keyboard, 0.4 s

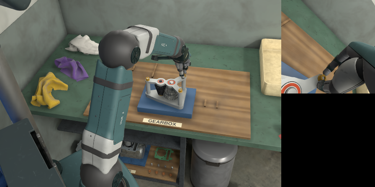R 124 786 982, 9 100 -1, 39 -2 92, 6, tips 15 31 125, 15 61 126, 6 44 74. Base. Camera 930, -5 67 74, 100 7 0

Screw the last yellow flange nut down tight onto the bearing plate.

> x6 thumb 0 6 -2 index 1 -7 -3
